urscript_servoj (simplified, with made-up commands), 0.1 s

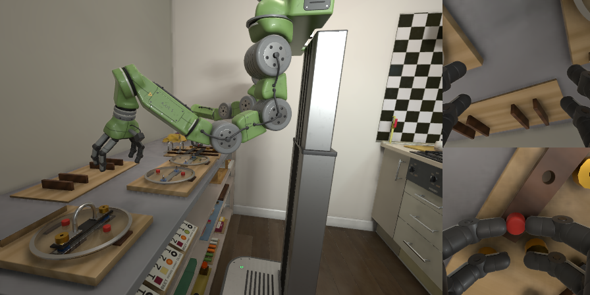R joints 34 28 37 28 38 -115 -128, 539 -511 20, 0 0 -100, -67 74 0, 14, tips 18 -15 131, 18 15 131, -18 14 130, -18 -14 130. L joints 26 -9 62 74 75 -146 -72, 518 336 151, 32 -13 -94, 39 92 0, 96, tips 18 56 146, 18 -56 146, -18 -55 147, -18 56 147. Torso joints 707. Base. Camera 71 898 344, 20 -96 -22, -98 -21 3
right: servoj([0.6007, 0.4924, 0.6535, 0.4902, 0.6671, -2.0051, -2.2408])
right: rq_move(227)
right: set_thumb([0.018, -0.015, 0.131])
right: set_index([0.018, 0.015, 0.131])
right: set_middle([-0.018, 0.014, 0.130])
right: set_ring([-0.018, -0.014, 0.130])
left: servoj([0.4504, -0.1648, 1.0888, 1.2845, 1.3078, -2.5514, -1.2531])
left: rq_move(62)
left: set_thumb([0.018, 0.056, 0.146])
left: set_index([0.018, -0.056, 0.146])
left: set_middle([-0.018, -0.055, 0.147])
left: set_ring([-0.018, 0.056, 0.147])
set_torso([0.707])
set_base([0.000, 0.000, 0.0000])

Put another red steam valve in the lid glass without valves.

right: rq_move(220)
right: set_thumb([0.018, -0.017, 0.131])
right: set_index([0.018, 0.017, 0.131])
right: set_middle([-0.018, 0.009, 0.130])
right: set_ring([-0.018, -0.009, 0.130])
left: rq_move(61)
left: set_middle([-0.018, -0.056, 0.147])
left: set_ring([-0.018, 0.055, 0.147])
